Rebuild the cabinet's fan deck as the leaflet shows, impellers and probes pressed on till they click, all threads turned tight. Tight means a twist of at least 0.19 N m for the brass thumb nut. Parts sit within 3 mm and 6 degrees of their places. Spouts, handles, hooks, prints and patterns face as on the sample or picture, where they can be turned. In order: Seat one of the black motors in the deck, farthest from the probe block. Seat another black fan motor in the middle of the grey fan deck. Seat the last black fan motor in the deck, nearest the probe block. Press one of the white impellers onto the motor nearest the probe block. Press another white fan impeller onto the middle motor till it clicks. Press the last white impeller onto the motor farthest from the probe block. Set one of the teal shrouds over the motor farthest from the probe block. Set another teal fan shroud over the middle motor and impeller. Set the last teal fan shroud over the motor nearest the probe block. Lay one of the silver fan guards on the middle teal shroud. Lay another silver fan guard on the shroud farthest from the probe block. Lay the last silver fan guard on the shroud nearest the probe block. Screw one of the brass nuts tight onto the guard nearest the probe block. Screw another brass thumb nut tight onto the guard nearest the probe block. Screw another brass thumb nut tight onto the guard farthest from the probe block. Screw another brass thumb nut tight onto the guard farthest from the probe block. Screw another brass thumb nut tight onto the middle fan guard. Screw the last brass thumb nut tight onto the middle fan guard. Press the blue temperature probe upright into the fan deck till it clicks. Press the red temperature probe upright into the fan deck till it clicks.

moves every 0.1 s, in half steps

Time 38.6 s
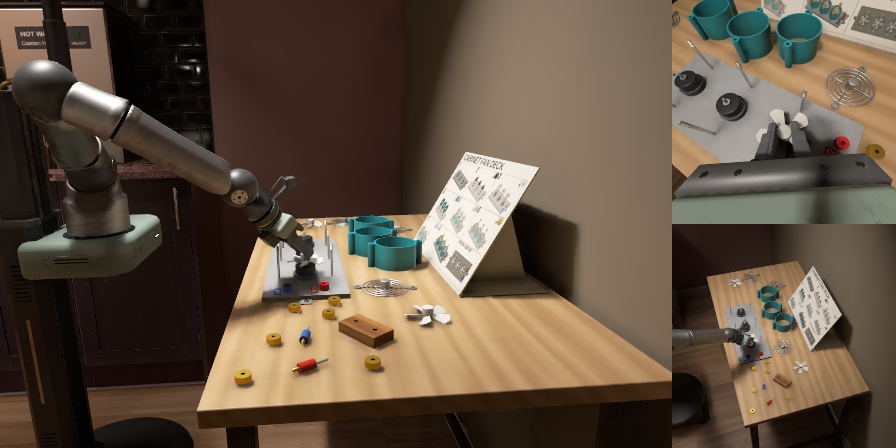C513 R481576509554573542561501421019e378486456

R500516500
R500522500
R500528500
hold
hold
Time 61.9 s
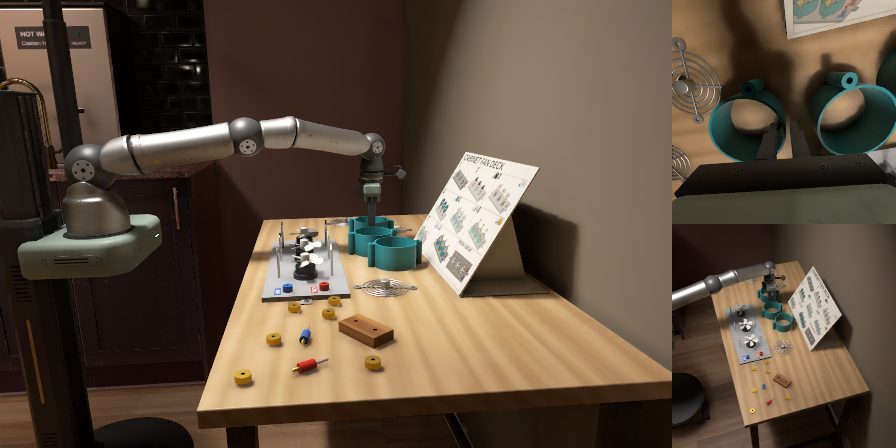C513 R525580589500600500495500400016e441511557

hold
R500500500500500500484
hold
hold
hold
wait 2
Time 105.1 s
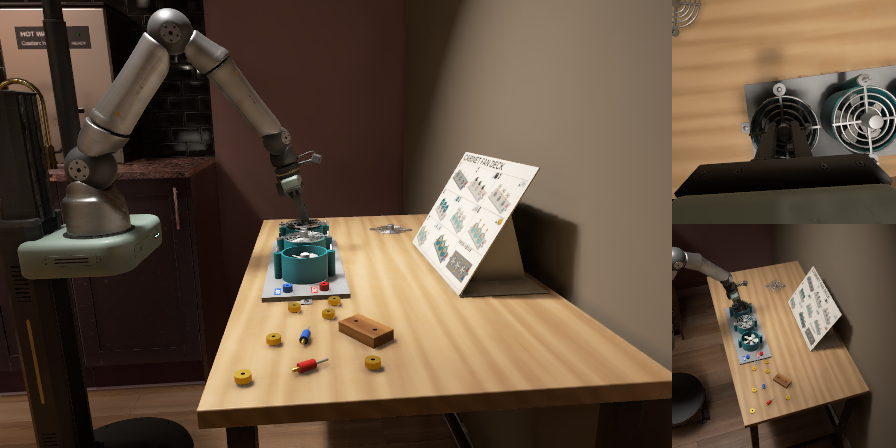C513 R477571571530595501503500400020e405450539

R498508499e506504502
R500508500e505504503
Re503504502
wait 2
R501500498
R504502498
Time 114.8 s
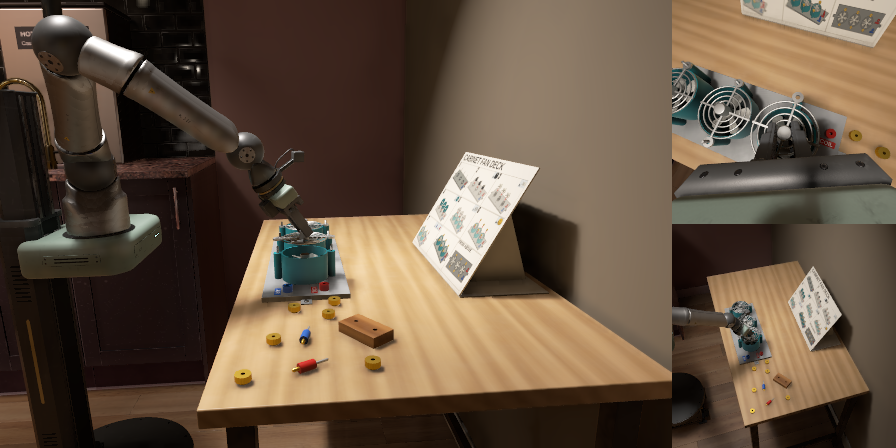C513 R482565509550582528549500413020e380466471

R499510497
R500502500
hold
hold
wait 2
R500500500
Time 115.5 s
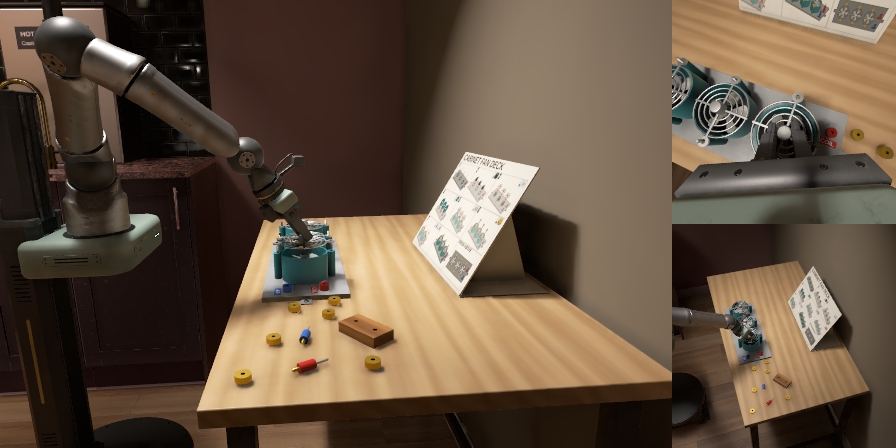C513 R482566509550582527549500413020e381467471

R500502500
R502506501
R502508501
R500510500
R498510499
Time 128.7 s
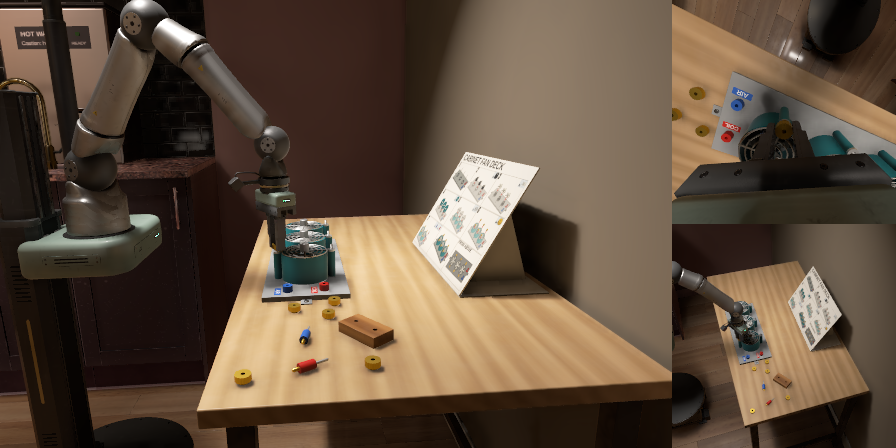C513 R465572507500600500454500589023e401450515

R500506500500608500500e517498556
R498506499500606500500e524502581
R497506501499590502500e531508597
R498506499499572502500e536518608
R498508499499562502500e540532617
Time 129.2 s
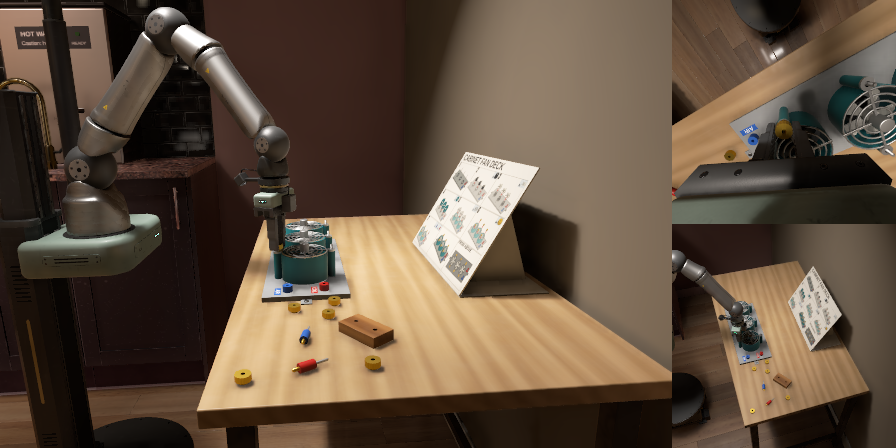C513 R465572507500600500540500592023e407451537

R498506499499546502510e533536598
R500504500500522500500
R500504500500506500500
hold
R500500500499474502500e506504513
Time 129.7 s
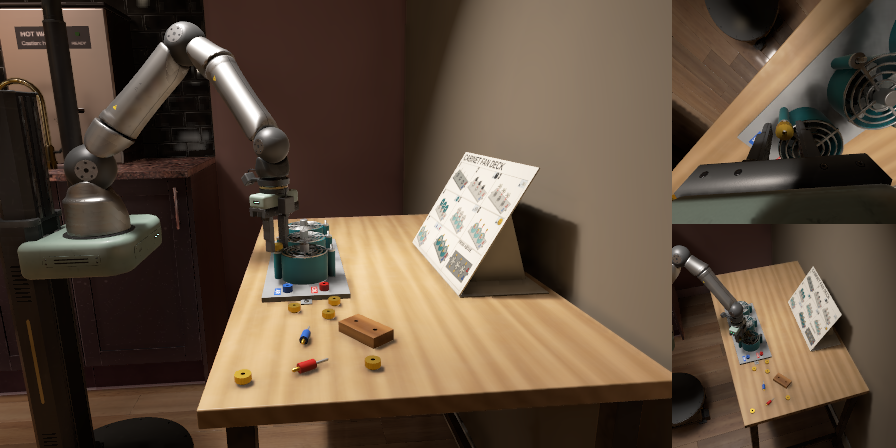C513 R465572507500600500558500581033e410455549

R500500500500432500500
R502500501500402500500
R499500497500394500500
R500500500500392500500
R499500502500392500500
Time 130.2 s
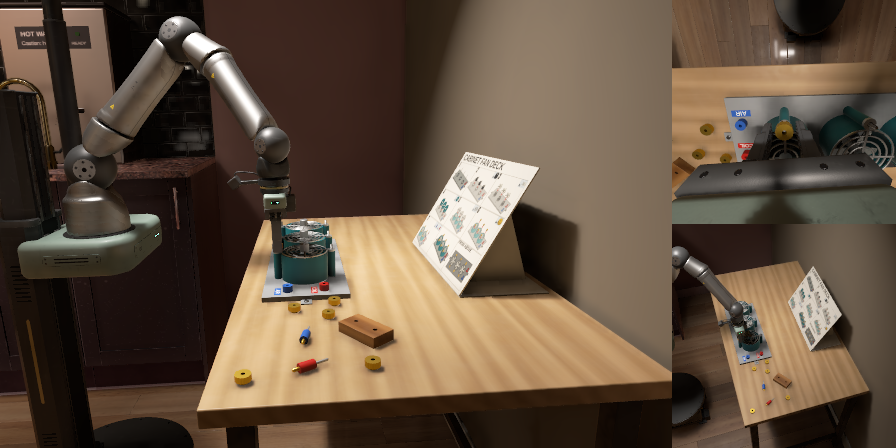C513 R465572507500600500477500597033e409453543

R500500500500394500500
R500500500500392500500
R500500500500392500500
R500498500500394500500
R500500500502394501500
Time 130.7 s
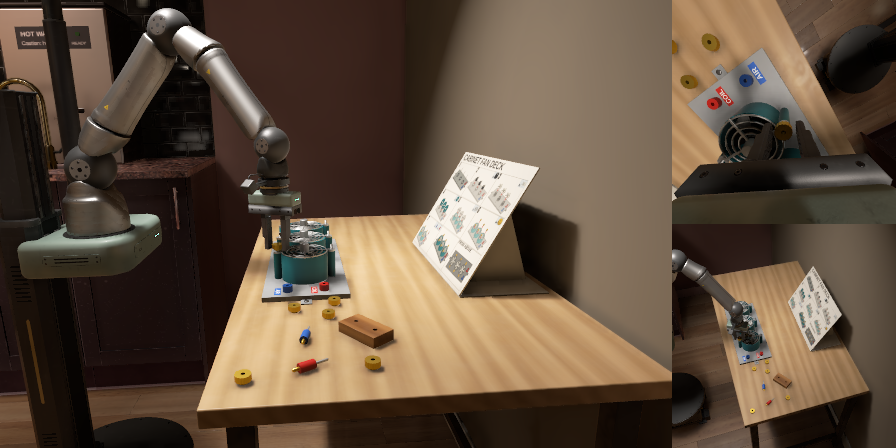C513 R465572507500600500405500530033e406450534

R500500500502392501500
R500500500500392500500
R500500500500392500500
R500500500500394500500
R500500500500394500500
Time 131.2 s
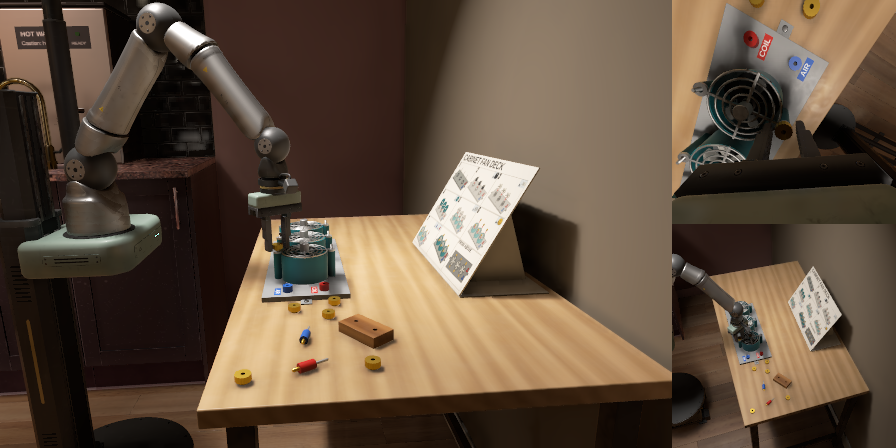C513 R465572506500600500425500434033e404449525

R500500500500392500500
R500500500500392500500
R500500500500394500500
R500500500500394500500
R500500500500394500500
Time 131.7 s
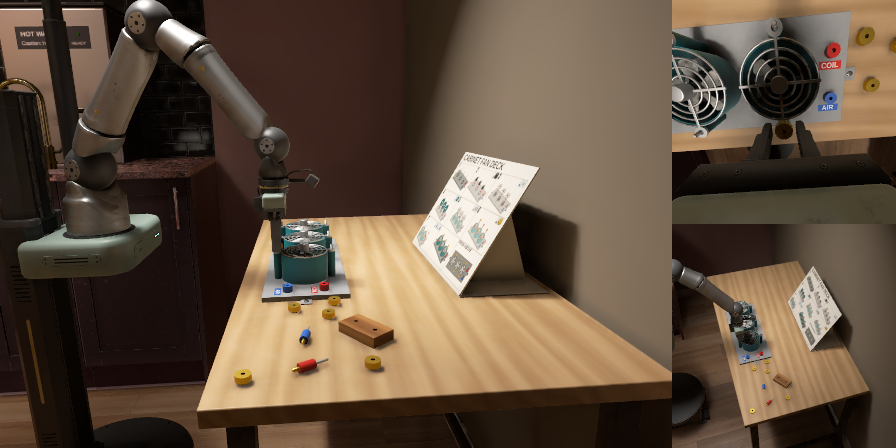C513 R465572507500600500518500402033e401450517

R500500500500392500500
R500500500499392502500
R500500500499394502500
R500500500500392500500
R500500500500392500500
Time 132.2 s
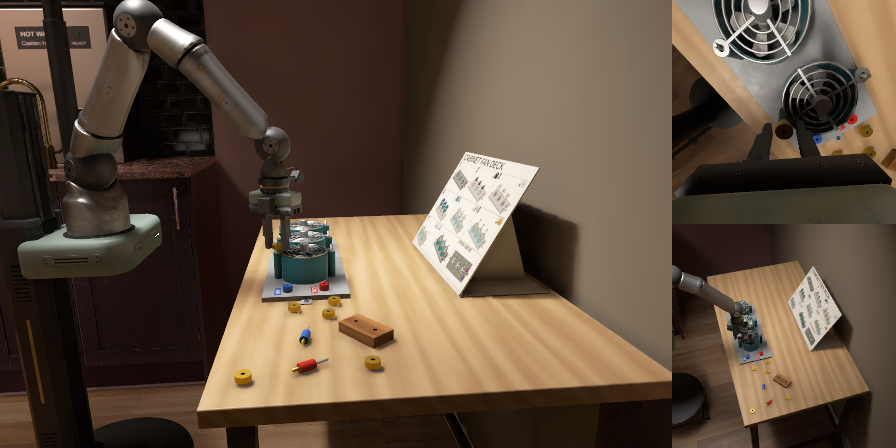C513 R465572507500600499589500455033e399451508

R500500500500394500500
R500500500502394501500
R500500500502392501500
R500500500500392500500e489516458
R500500500500392500500
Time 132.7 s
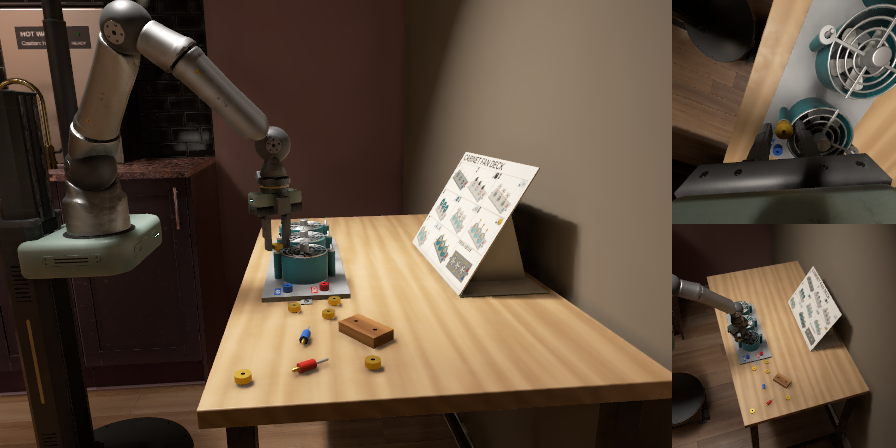C513 R465572507500600500578500562033e397455497

R500500500500392500500e487524449
R500500500501394498500
R500500500500394500500
R500500500500418500500
R502502501500462500500
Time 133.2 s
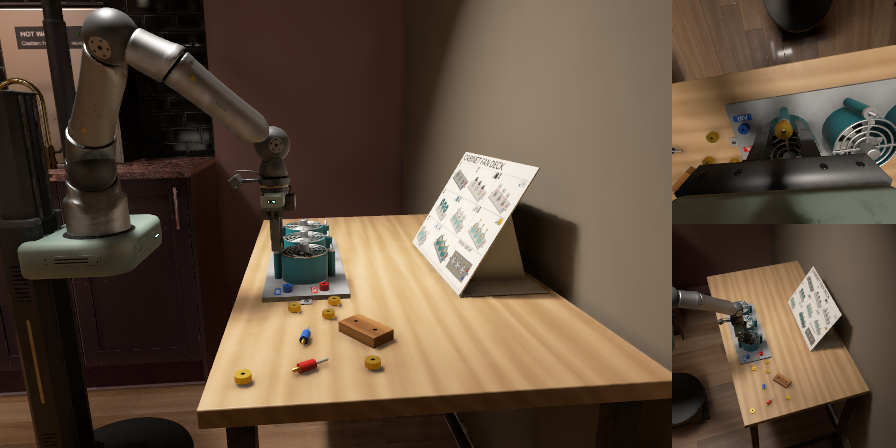C513 R465572507500600500500500600033e394461486

hold
hold
R498500499502500501467
hold
hold
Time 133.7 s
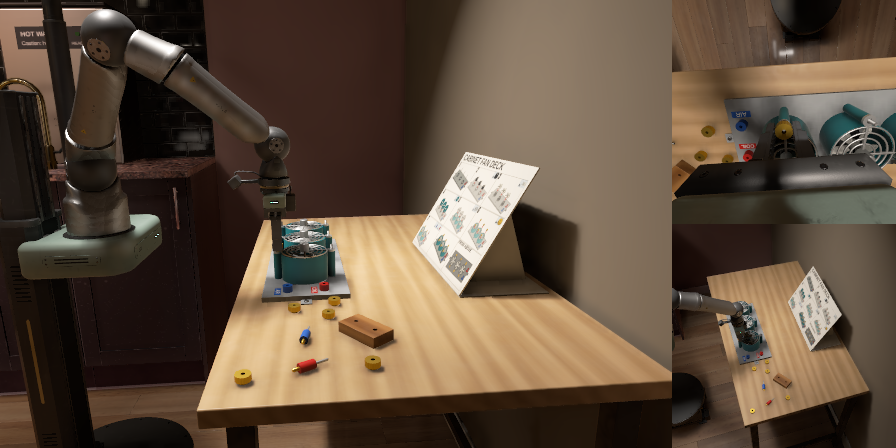C513 R465572507500600500490500600023e394461485

hold
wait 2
R500500500500546500500
R500500500500592500500
R500500500500606500500
R500500500500608500500
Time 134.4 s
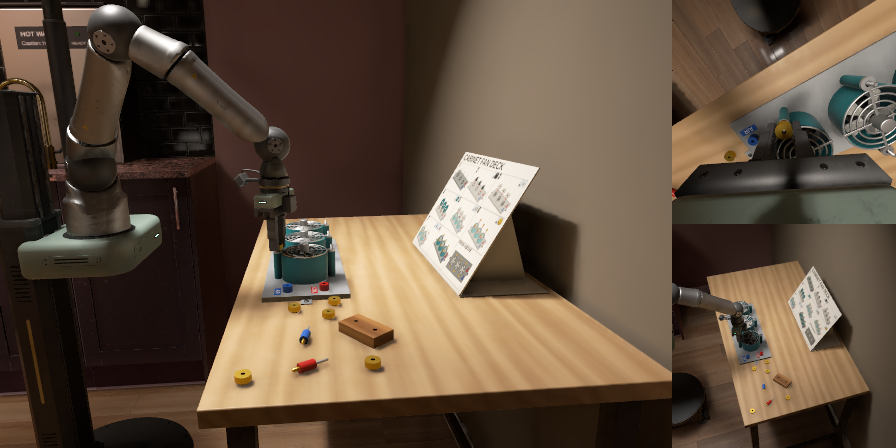C513 R465572507500600500543500590023e395457491

R500500500500608500500
R500500500500608500500
R500500500500608500500
R500500500500608500500
R500500500500606500500
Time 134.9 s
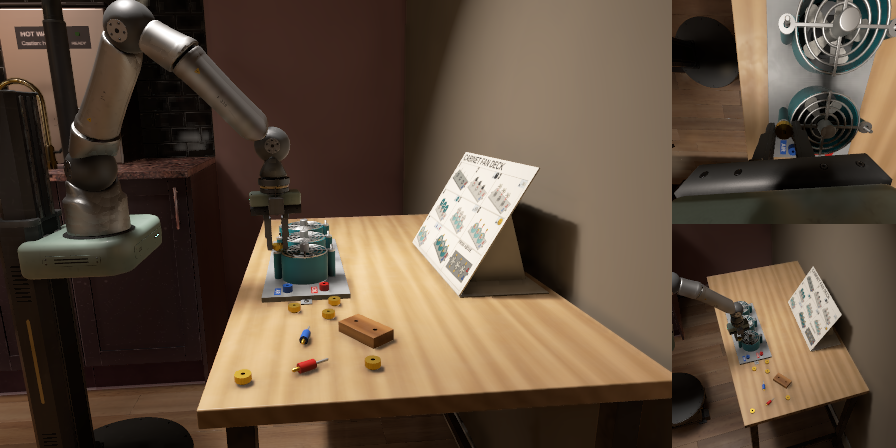C513 R465572507500600500600500508023e398453503

R500500500500606500500
R500500500500608500500e508492529
R500500500500608500500
R500500500500608500500
R500500500500608500500
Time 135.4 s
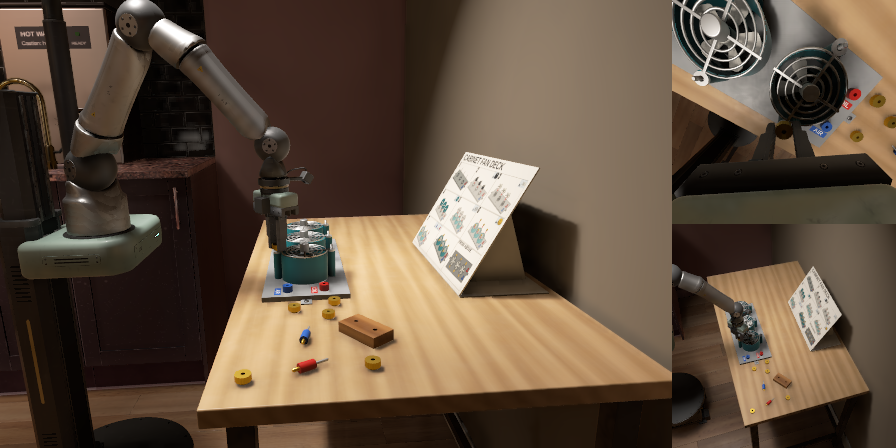C513 R465572507500600500559500419023e400450512

R500500500500606500500
R500500500500606500500
R500500500500608500500
R500500500500608500500
R500500500500606500500
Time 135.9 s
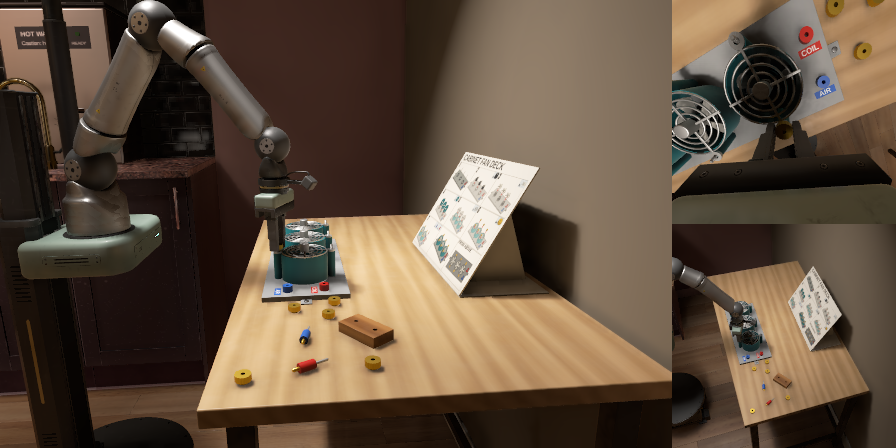C513 R465572507500600500461500408023e402450521

R500500500500606500500
R500500500500608500500
R500500500500608500500
R500500500500608500500
R500500500500608500500
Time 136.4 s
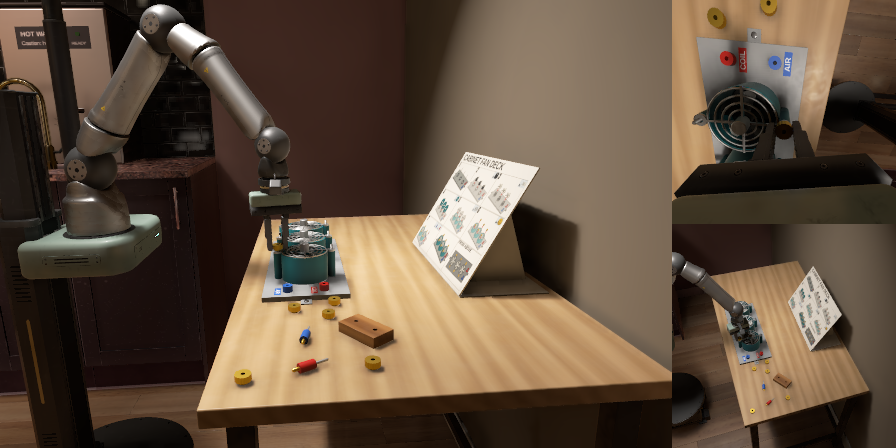C513 R465572507500600500401500486023e405450530

R500500500500608500500e507504526
R500500500500606500500
R500500500500606500500
R500500500500608500500
R500500500500608500500
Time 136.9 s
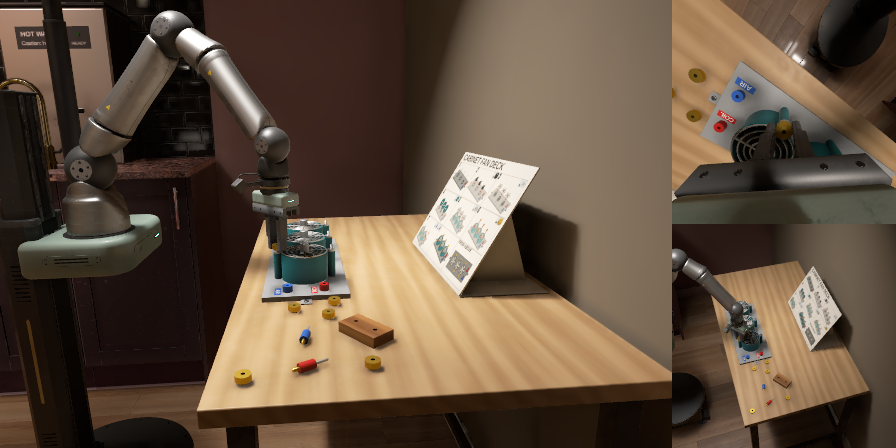C513 R465572507500600500437500578023e407451539

R500500500500608500500
R500500500500606500500
R500500500500606500500
R498500499500608500500
R498502499500600500510e519526557
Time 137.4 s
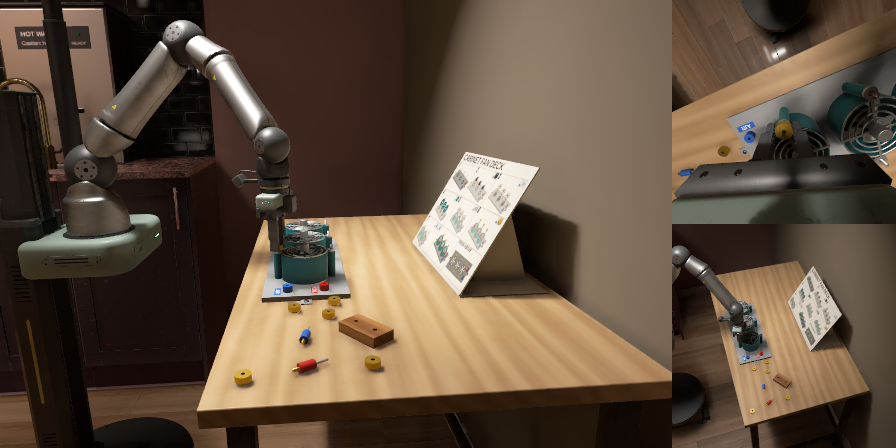C513 R465572507500600500534500594023e410455549

R500500500500562500500
hold
R499500497500502500500
R500500500500492500500
R499500502500454500500
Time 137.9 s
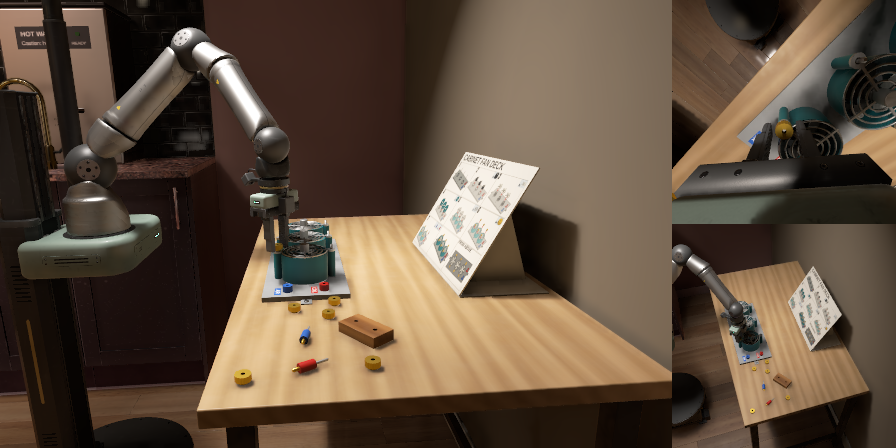C513 R465572507500600500557500582033e412457554

R498500499500414500500
R500500500500396500500
R502500501500392500500
R500500500500392500500
R500500500500392500500
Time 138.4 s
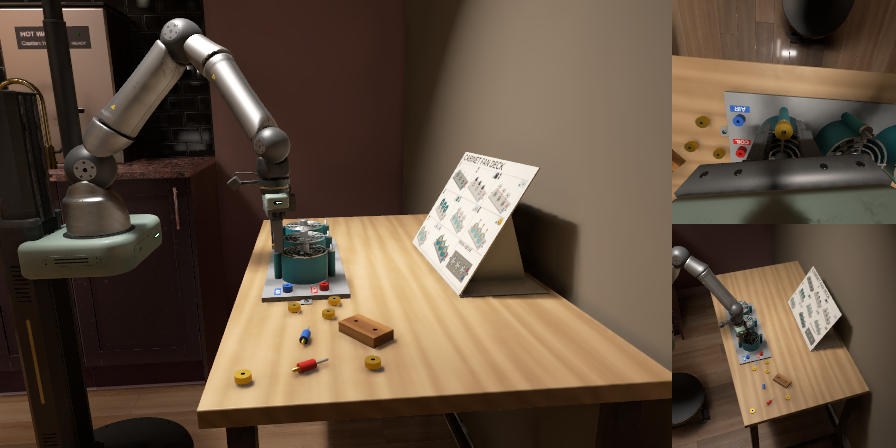C513 R465572507500600500467500594033e409453545

R500500500500394500500
R500500500500394500500
R498500499500392500500
R500500500500392500500
R500498500500392500500
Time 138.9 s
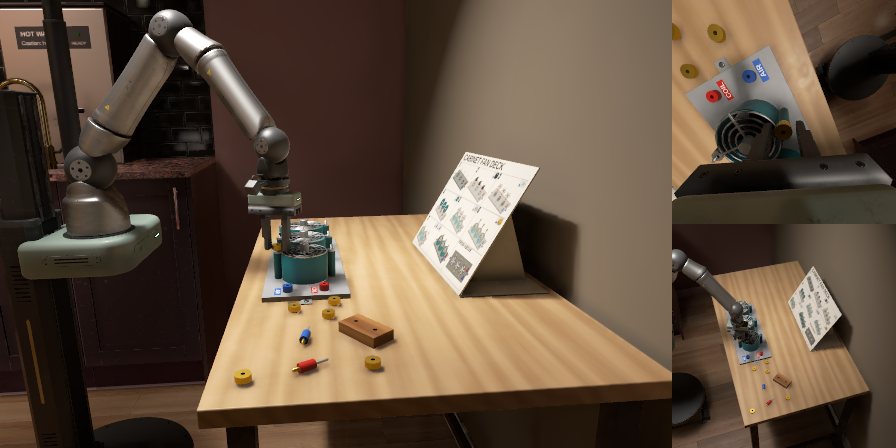C513 R465572507500600500402500520033e406451535

R500498500500394500500
R500500500500394500500
R500500500500392500500
R500500500502392501500
R500500500500394500500
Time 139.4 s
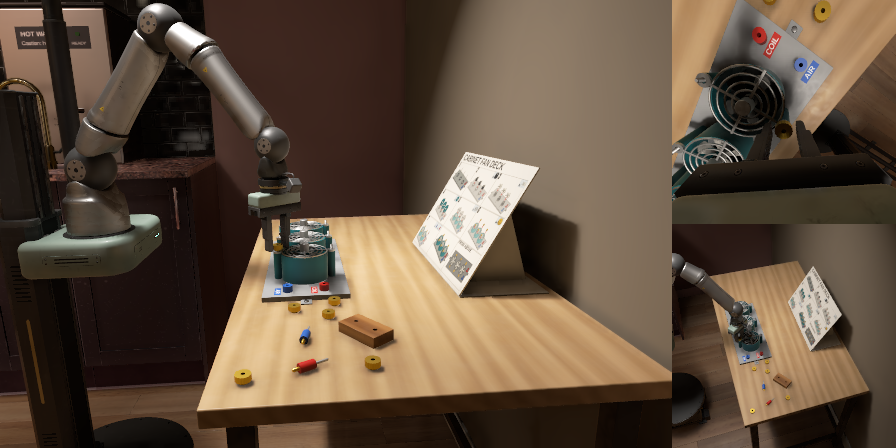C513 R465572507500600500432500426033e404450526

R500500500500394500500
R500500500500394500500
R500500500500392500500
R500500500500392500500
R500500500500394500500
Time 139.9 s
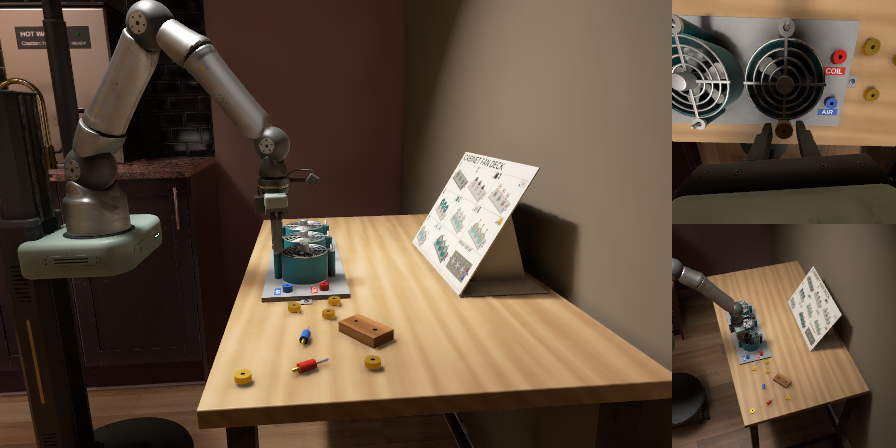C513 R465572507500600500528500404033e401450518

R500500500500394500500
R500500500500394500500
R500500500500392500500
R500500500500392500500
R500500500500392500500
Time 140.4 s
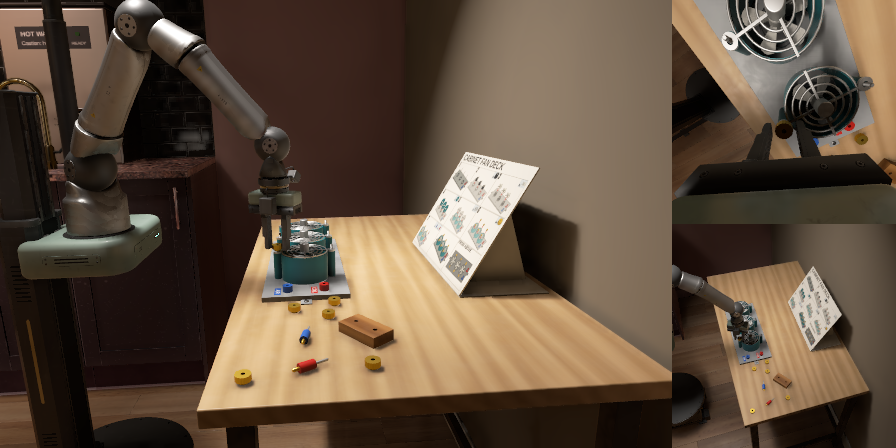C513 R465572507500600500597500475033e399451509

R500500500500394500500
R500500500500394500500
R500500500500392500500
R500500500500392500500
R500500500500394500500
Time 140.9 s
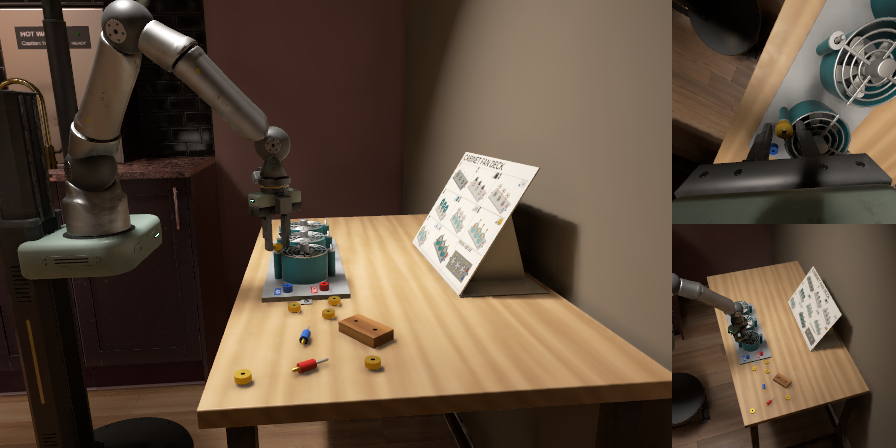C513 R465572507500600500571500570033e397454499

R500500500500394500500
R500500500500392500500
R500500500500400500500e488526448
R500500500500440500500
R500500500503480499500
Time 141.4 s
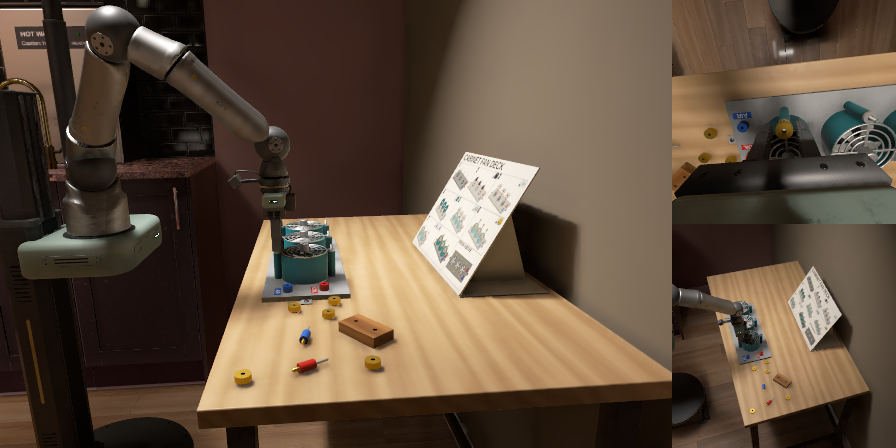C513 R465572506500600500492500600033e395459488

hold
R501500498500500500467
hold
hold
R500500500
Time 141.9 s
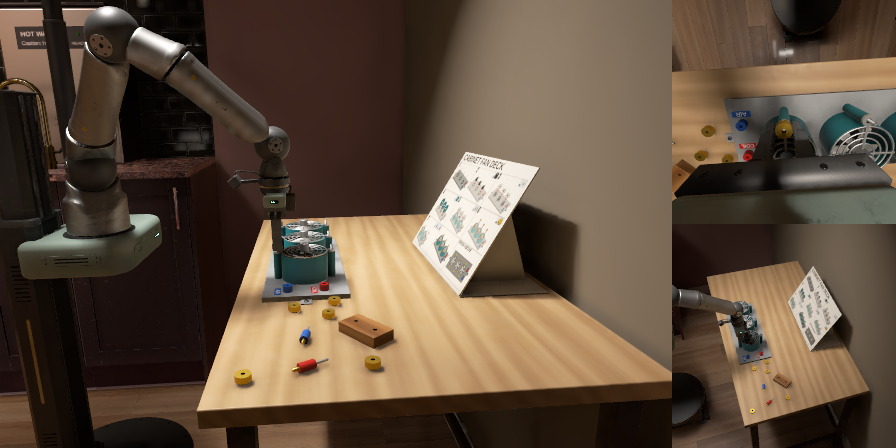C513 R465572507500600500490500600023e394459488

hold
hold
R500500500500546500500
R500500500500592500500
R500502500500606500500
R500502500500606500500
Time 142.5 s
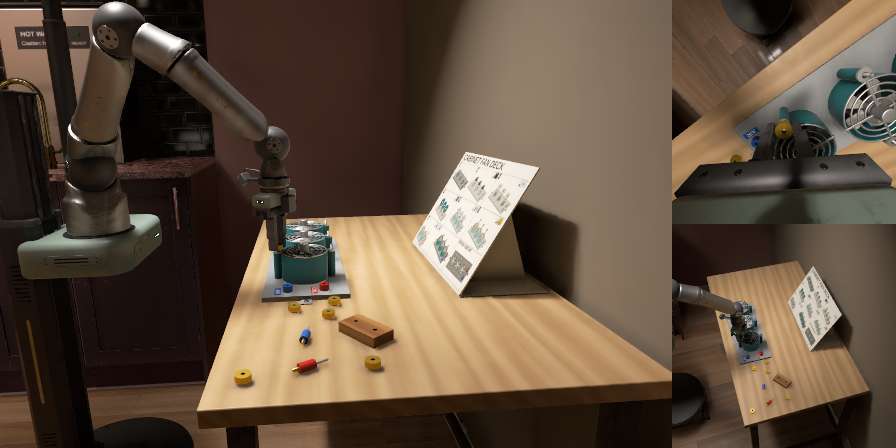C513 R465572507500600500553500585023e396456494

R500502500500608500500
R500502500500608500500
R500502500500608500500
R500502500500608500500
R500502500500608500500
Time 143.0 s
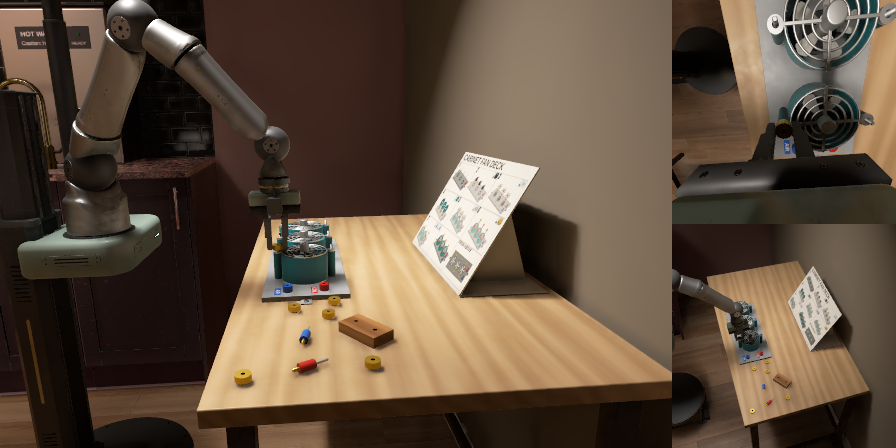C513 R465572507500600500600500498023e398452505

R500502500500606500500
R500502500500606500500
R500502500500608500500
R500502500500608500500
R500502500500608500500
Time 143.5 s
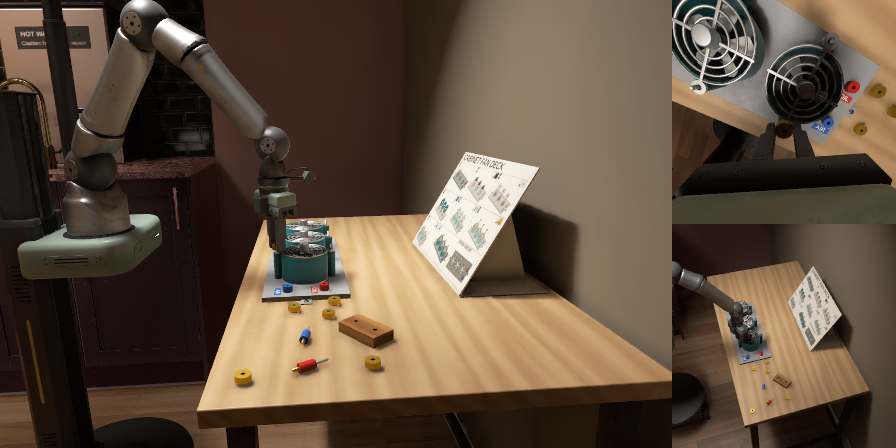C513 R465572507500600500550500414023e401450514

R500502500500608500500
R500502500500606500500
R500502500500606500500
R500502500500608500500e508500524
R500502500502608501500
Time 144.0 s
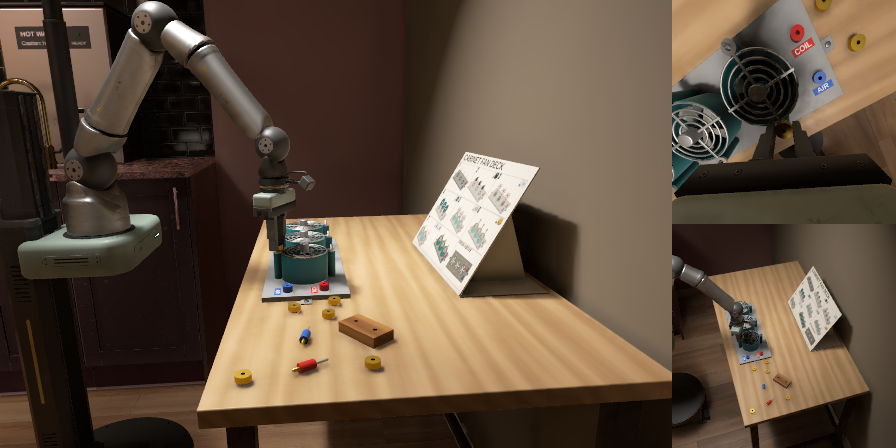C513 R465572507500600500452500412023e403449523

R500502500502606501500
R500502500500608500500
R500502500500608500500
R500502500500608500500
R500502500500606500500
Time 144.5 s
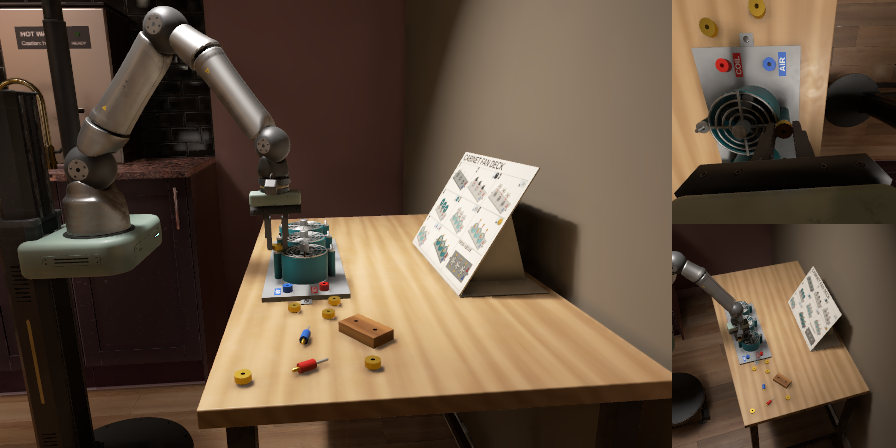C513 R465572507500600500400500496023e405450532

R500502500500606500500
R500502500500608500500
R498502499500608500500
R498502499500608500500
R498502499500606500500
